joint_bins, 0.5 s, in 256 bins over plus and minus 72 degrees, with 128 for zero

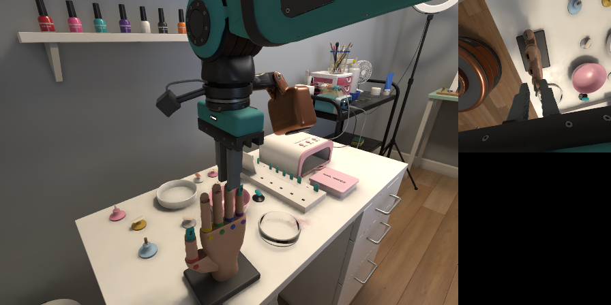R joints 2 4 98 0 78 97, 694 -17 232, 0 0 -100, 99 -15 0, 18. Camera 440 208 435, 68 -60 -42, -67 -74 -1

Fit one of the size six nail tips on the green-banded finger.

129 128 124 128 132 127 42
